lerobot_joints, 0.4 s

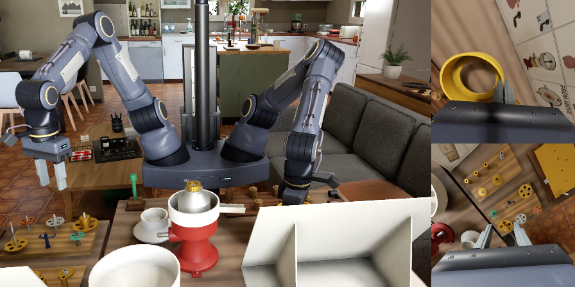R joints 11 19 -14 87 -15 66 12, 443 -421 202, 0 0 -100, -50 -86 0, 46. L joints 9 44 18 92 -40 55 89, 511 188 73, 0 0 -100, 85 -52 0, 2. Torso joints 468. Base. Camera 1280 -121 614, -93 12 -36, 13 99 0
{"right_j1.pos": 11.1, "right_j2.pos": 19.1, "right_j3.pos": -13.6, "right_j4.pos": 87.5, "right_j5.pos": -15.0, "right_j6.pos": 66.4, "right_j7.pos": 11.7, "right_grip.pos": 42, "left_j1.pos": 9.0, "left_j2.pos": 43.6, "left_j3.pos": 17.7, "left_j4.pos": 92.2, "left_j5.pos": -40.2, "left_j6.pos": 54.9, "left_j7.pos": 89.0, "left_grip.pos": 2, "t1.pos": 467.8, "forward.pos": 0.0, "left.pos": 0.0, "turn_left.pos": 0.0}

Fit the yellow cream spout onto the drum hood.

{"right_j1.pos": 11.1, "right_j2.pos": 19.2, "right_j3.pos": -13.6, "right_j4.pos": 87.5, "right_j5.pos": -15.0, "right_j6.pos": 66.4, "right_j7.pos": 11.7, "right_grip.pos": 42, "left_j1.pos": 9.4, "left_j2.pos": 39.0, "left_j3.pos": 25.0, "left_j4.pos": 90.5, "left_j5.pos": -39.6, "left_j6.pos": 64.0, "left_j7.pos": 73.7, "left_grip.pos": 0, "t1.pos": 468.0, "forward.pos": 0.1, "left.pos": 0.1, "turn_left.pos": 0.0}
